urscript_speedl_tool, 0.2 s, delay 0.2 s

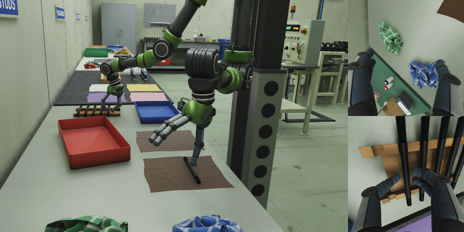R -350 469 1667, -30 95 -5, -94 -31 -16, 23, tips 0 -21 145, 12 20 147, -12 20 147. L 18 313 734, -48 82 -31, 70 57 44, 126, tips 0 75 145, 12 -74 147, -12 -74 147. Base. Camera 1316, 1 29 96, 100 -4 0

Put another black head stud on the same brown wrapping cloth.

speedl(in_tool([0.000, 0.000, 0.000, 0.00, 0.00, 0.00]), a=5) # right
rq_move(231) # right
set_thumb([0.000, 0.008, 0.000]) # right
set_index([0.000, -0.010, 0.000]) # right
set_middle([0.000, -0.010, 0.000]) # right
speedl(in_tool([0.000, 0.000, 0.000, 0.00, 0.00, 0.00]), a=5) # left
rq_move(0) # left
set_thumb([0.000, 0.000, 0.000]) # left
set_index([0.000, 0.000, 0.000]) # left
set_middle([0.000, 0.000, 0.000]) # left
set_base([0.000, 0.000, 0.00])
